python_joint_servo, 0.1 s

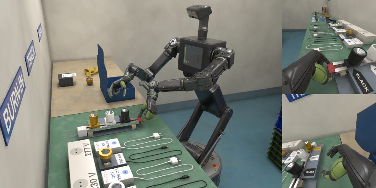R joints 40 16 -30 91 15 -62 85, 658 -85 123, 42 65 -64, 84 -55 0, 55, tips 15 12 124, 24 81 125, 6 82 125, -10 41 66, -21 39 59. L joints 78 18 -100 82 -150 89 -17, 631 117 41, 61 -16 -78, -25 -97 1, 17, tips 14 -25 124, 15 -69 125, 6 -45 63, -10 -43 56, -22 -42 51. Torso joints 438. Base. Camera 1321 1058 714, -54 -74 -40, -81 59 0
right.servo_j([0.705, 0.284, -0.524, 1.595, 0.259, -1.081, 1.476])
right.gripper.move(0.055)
right.move_thumb(0.015, 0.012, 0.124)
right.move_index(0.024, 0.081, 0.125)
right.move_middle(0.006, 0.082, 0.125)
right.move_ring(-0.010, 0.041, 0.066)
right.move_little(-0.021, 0.039, 0.059)
left.servo_j([1.355, 0.317, -1.749, 1.425, -2.616, 1.551, -0.296])
left.gripper.move(0.017)
left.move_thumb(0.014, -0.025, 0.124)
left.move_index(0.015, -0.069, 0.125)
left.move_middle(0.006, -0.045, 0.063)
left.move_ring(-0.010, -0.043, 0.056)
left.move_little(-0.022, -0.042, 0.051)
torso.move(0.438)
base.move(0.000, 0.000, 0.000)

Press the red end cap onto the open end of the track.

right.servo_j([0.708, 0.282, -0.525, 1.585, 0.261, -1.077, 1.473])
right.move_thumb(0.015, 0.011, 0.124)
right.move_index(0.024, 0.082, 0.125)
right.move_middle(0.006, 0.083, 0.125)
left.servo_j([1.353, 0.299, -1.747, 1.378, -2.613, 1.526, -0.311])
left.gripper.move(0.001)
left.move_thumb(0.021, -0.067, 0.105)
left.move_index(0.022, -0.027, 0.105)
left.move_ring(-0.011, -0.042, 0.056)
left.move_little(-0.021, -0.042, 0.052)
